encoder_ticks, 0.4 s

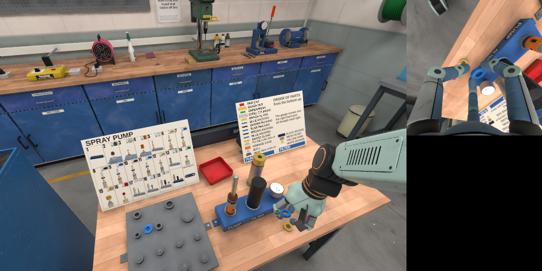R joints 11 1 126 13 40 -49, 351 -40 133, 8 10 -99, 87 48 11, 27, tips 0 -18 144, 22 9 145, -21 8 146. Torso joints 200. Base. Camera 62 213 669, 78 2 -62, 3 -100 0
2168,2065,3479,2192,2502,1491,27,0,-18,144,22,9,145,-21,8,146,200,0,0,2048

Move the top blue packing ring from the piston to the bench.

2123,2210,3499,2106,2354,1660,12,0,-18,144,14,9,144,-12,7,143,200,0,0,2048
